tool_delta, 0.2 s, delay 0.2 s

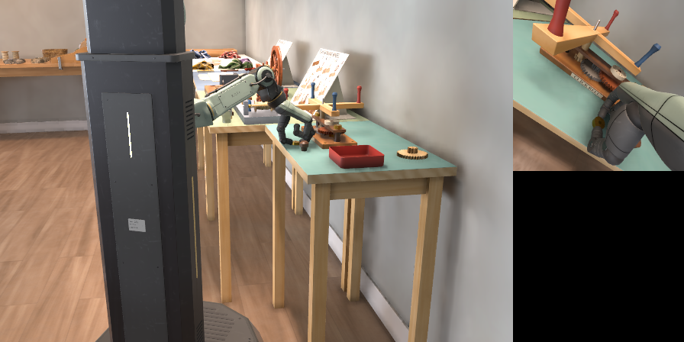R 130 419 1671, 0 100 0, 99 0 16, 10, tips 23 36 128, 24 75 130, 8 54 75, -14 52 68. Base. Camera 1216, 0 29 96, 100 1 0

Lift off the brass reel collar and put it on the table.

R500500499500500500501t500499500i500501500m500500501r500500500 B500500500
